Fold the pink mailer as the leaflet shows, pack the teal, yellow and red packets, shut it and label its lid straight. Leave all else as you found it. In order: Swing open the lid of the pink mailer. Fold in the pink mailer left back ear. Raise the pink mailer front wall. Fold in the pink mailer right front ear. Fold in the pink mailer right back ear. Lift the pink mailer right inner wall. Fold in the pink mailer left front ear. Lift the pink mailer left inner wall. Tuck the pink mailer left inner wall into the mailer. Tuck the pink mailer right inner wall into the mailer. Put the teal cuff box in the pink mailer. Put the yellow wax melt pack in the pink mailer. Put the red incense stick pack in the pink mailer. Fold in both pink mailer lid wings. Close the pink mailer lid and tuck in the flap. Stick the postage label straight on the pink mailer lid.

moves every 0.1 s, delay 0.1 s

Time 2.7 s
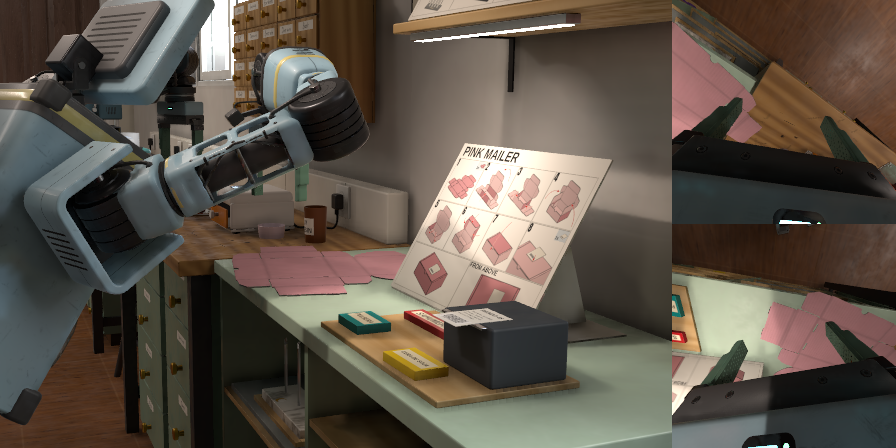C509 R476549637500600500430500571110e500512567 L417541724500600500430500571110e344508729

hold
R499497500e505511506 L500497499e504509505
R499489500e510524515 L500489499e511520510
R499482500e510528522 L500482500e516522510
R500479500e506519521 L500479501e514509505
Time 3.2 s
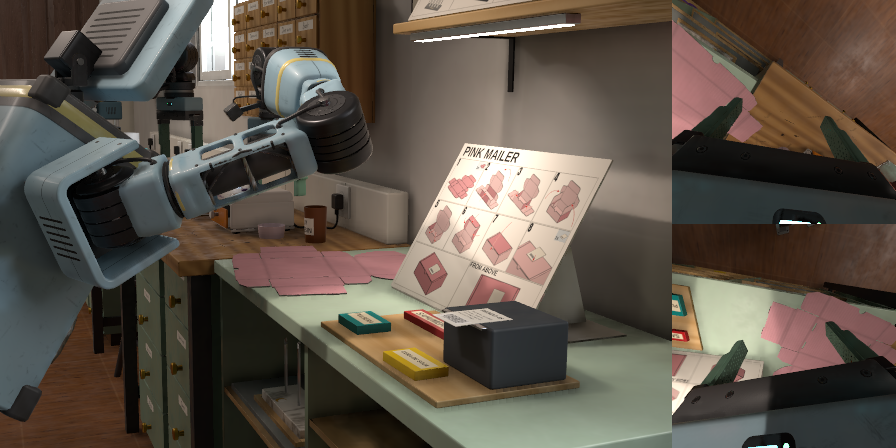C509 R476544637500600500430500571110e503520572 L417537724500600501430500571110e348514732

R500480500e501501511 L500480500e506492500
R500485500e499489502 L500485500e500485499
R500494500e499491499 Le499492500
hold
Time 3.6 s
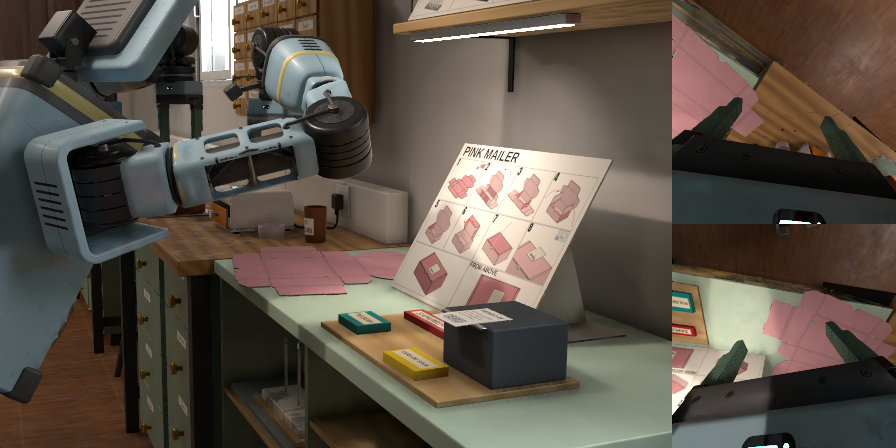C509 R476538637500600500430500571110e504518575 L417530724500600501430500571110e349510732

hold
hold
hold
R500511507503511504500e500495491 L513507503494489499500e503493497
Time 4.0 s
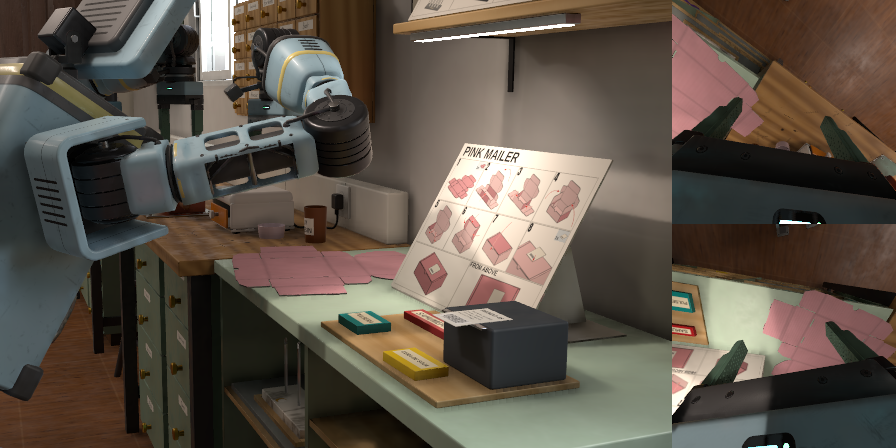C509 R476538637500600500430500571110e504519575 L417530724500600501430500571110e349510732

R500523514505524508500e500493483 L527514507489478498500e509490495
R500529517507531510500e502502484 L535517510486472498500e515496495
R499531519508533510500e504514487 L536517510485469497500
R499530519508531510500e504518490 L534518509485467497500
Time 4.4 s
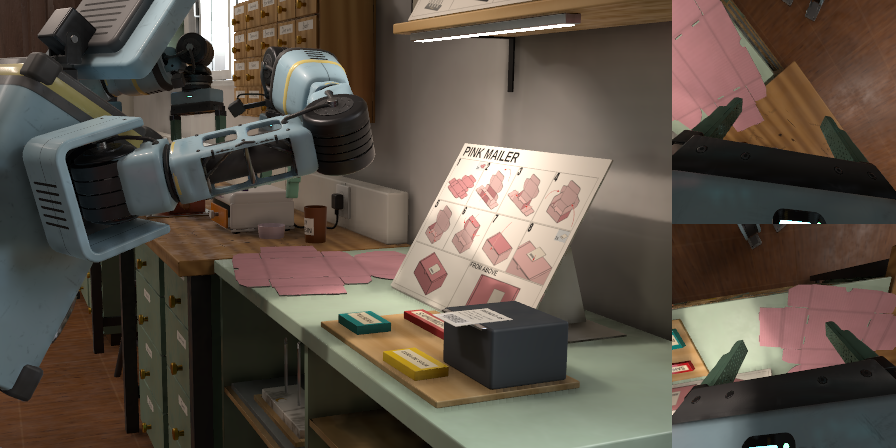C509 R476550644489599512465485593110e504520569 L430537728506598482409513539110e355509730

R498526516507527509500e503516491 L533518509484467497500
R499515509504517506500e502510493 L533517509484468497500
R500505503 L532516508485468497500
L532516508485467497500e507520502
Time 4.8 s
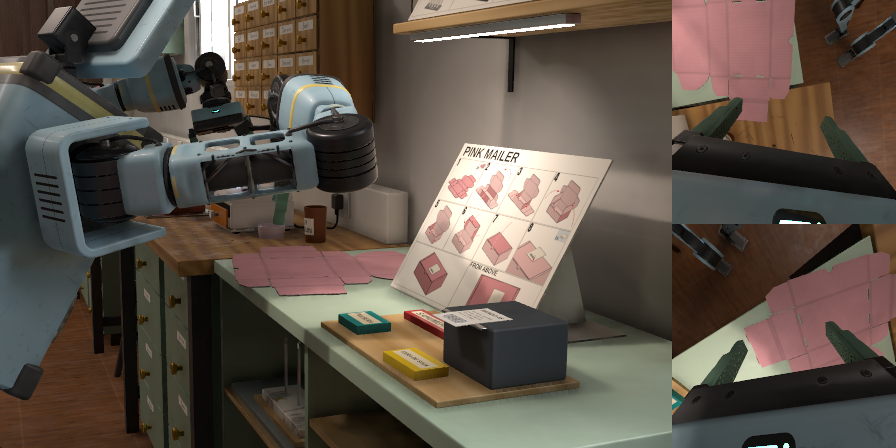C509 R475557648484597521492478597110e505524566 L444544732523592467403520488110e360515730

L532517509484468496500e507522503
L532516509484468496500e505519503
L533515509485468497500
L534517509485468497500
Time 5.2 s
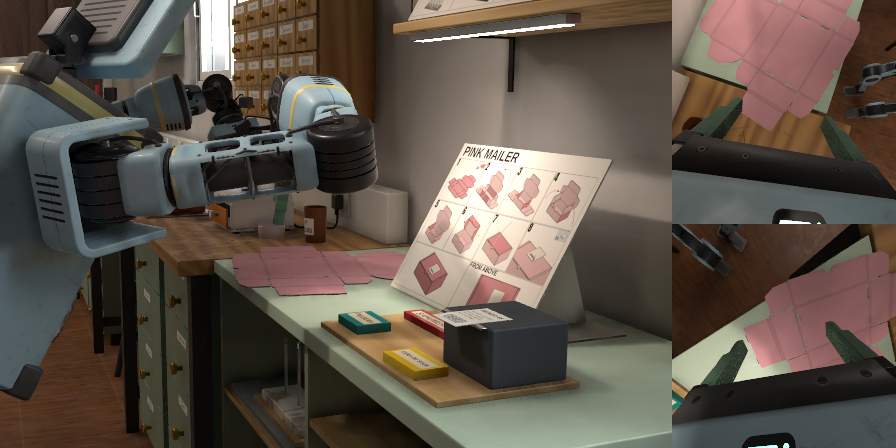C509 R475557648485597521492478597110e505525566 L458551735544581463422515440110e363523731

L535518509485468497500
L533517509486470497500
L530515508488474497500
L518510505493485498500
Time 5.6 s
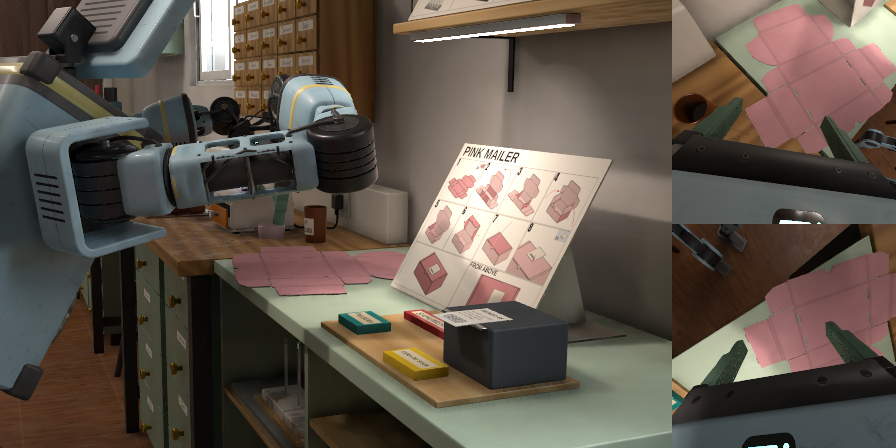C509 R475557648484597521492478597110e505525566 L473559739563572470455502410110e366530731

hold
L500500501500499500500
hold
hold
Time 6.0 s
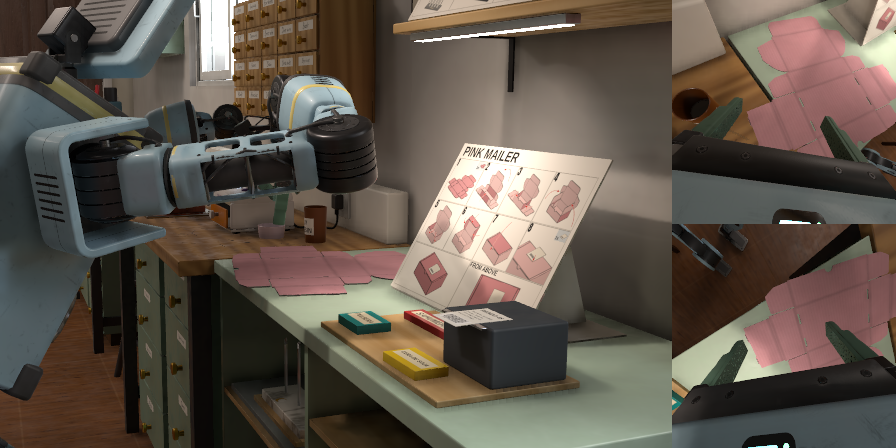C509 R475557648484597521492478597110e505525566 L474560740565571471460500408110e367530731

hold
B502503495
B505509486
B508515475
B512521465
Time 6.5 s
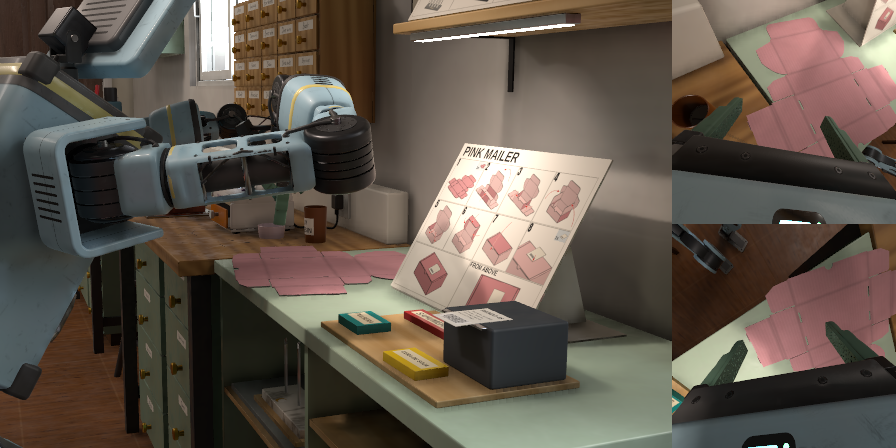C509 R476557647485597522496478597110e503525564 L479559739563571469456500410110e371530734

B515526458
B518530451
R500500501 B519533446
B520534443
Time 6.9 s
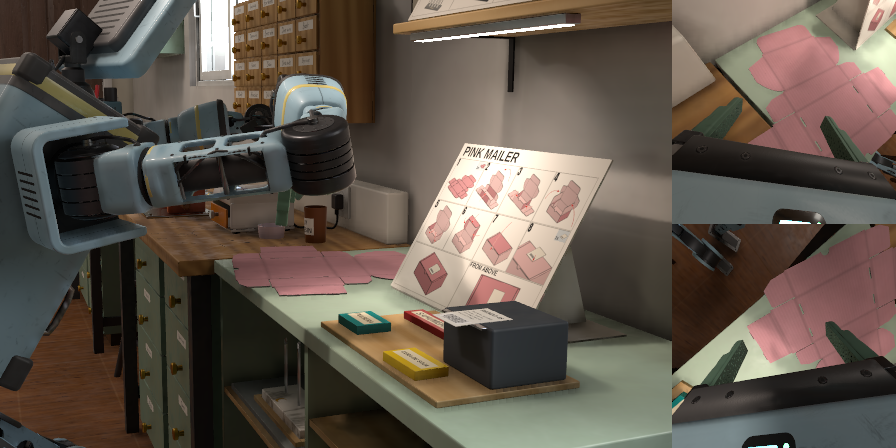C509 R479557645488597523509478597110e494525559 L495559735558571460444500417110e387530746

B521535442
B520533445
B519532447
B517529452
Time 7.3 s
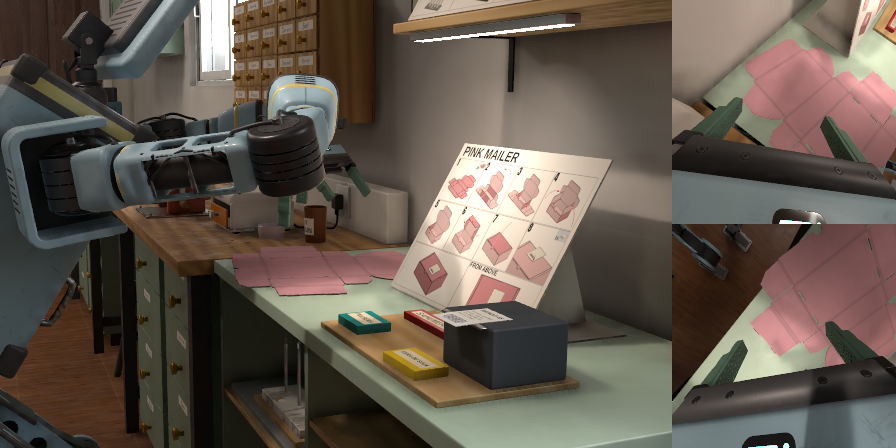C509 R483557642493597525525478594110e483525554 L513560728551571451431500428110e409530756

B515525458
B512520466
B508514476
B504508487
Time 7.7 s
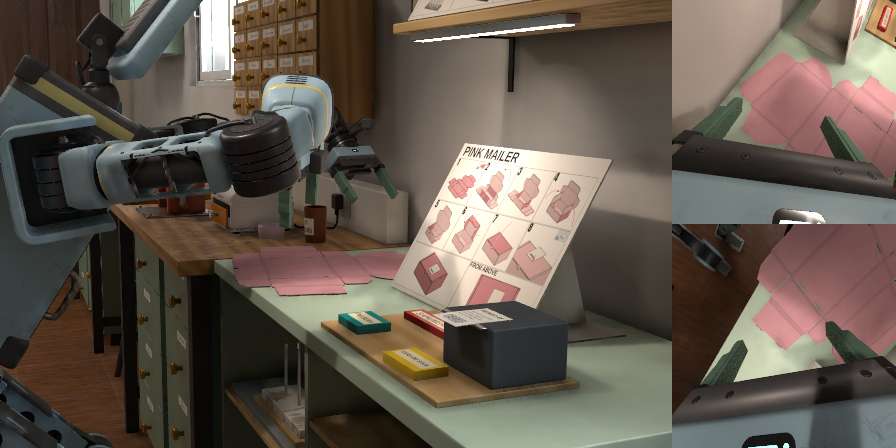C509 R485557640495597526535478591110e476525552 L524560722545571446424500435110e423530761

hold
L500499499
hold
hold
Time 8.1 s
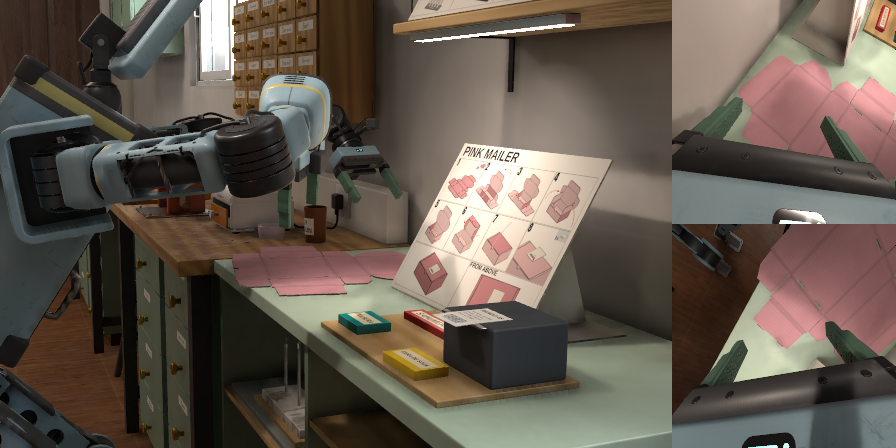C509 R485557639495597526536478591110e475525552 L525559721545571446423500436110e424530761

hold
R494505513497494494492
R489510527493489488483
R485514538490484483500
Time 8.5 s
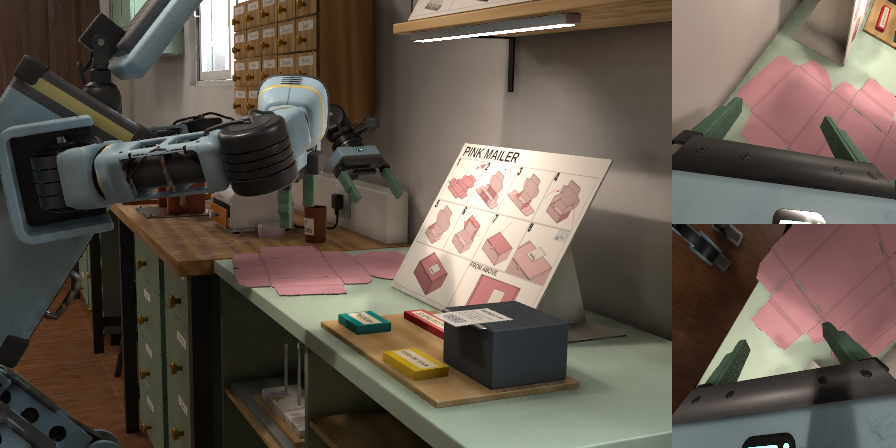C509 R483559645502598521526479594093e478523559 L525559721545571446423500436110e424530761

R484517541489481480491
R484521542489480479500e509489560
R484525543489481480496e505490562
R486529542491484483500
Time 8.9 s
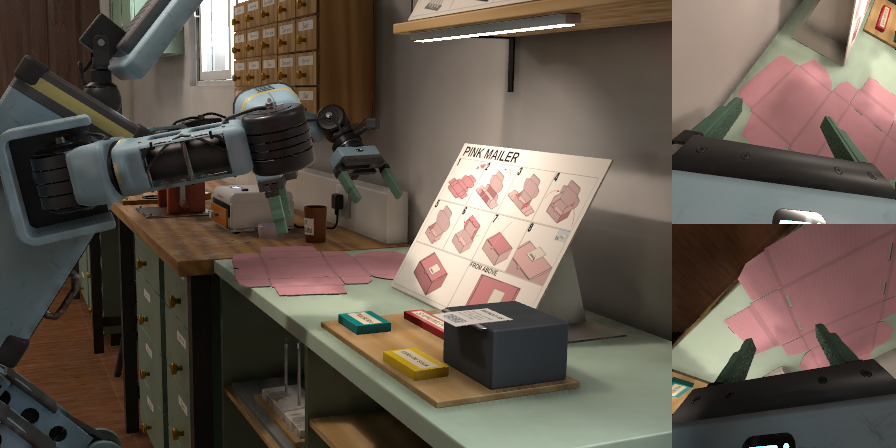C509 R476568663527596509495493600080e482519584 L525559721545571446423500436110e424530761

R489533540493488487500
R492535533
R494536527499498498500
R497531517
